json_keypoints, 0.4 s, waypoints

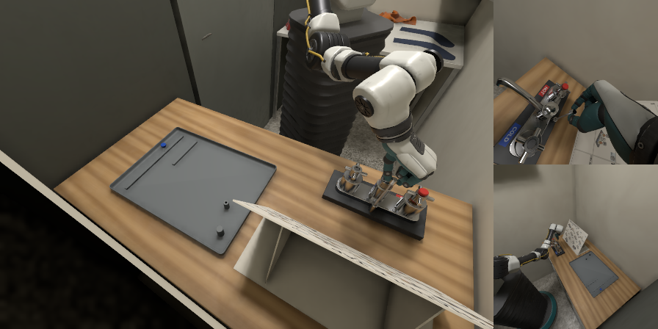R 638 -292 165, 0 0 -100, 78 63 0, 3, tips 15 34 124, 16 58 125, 7 45 63, -10 43 56, -22 41 51. Base. Camera 809 -699 589, -62 20 -76, 35 93 -4
{"arm": {"points": [638.3, -291.2, 284.8, 629.3, -298.6, 164.9, 646.9, -284.5, 164.8], "thumb": [15.1, 33.8, 124.1], "index": [15.8, 58.0, 125.5], "middle": [6.8, 44.7, 63.0], "ring": [-9.9, 42.9, 55.9], "little": [-21.6, 41.4, 51.0]}, "base": [0.0, 0.0, 0.000]}

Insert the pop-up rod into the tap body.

{"arm": {"points": [638.6, -291.6, 275.0, 630.6, -298.3, 155.1, 646.2, -285.8, 155.0], "thumb": [15.7, 42.1, 122.2], "index": [16.7, 49.4, 122.6], "middle": [6.7, 44.7, 63.2], "ring": [-10.2, 42.3, 56.1], "little": [-21.3, 41.4, 51.0]}}
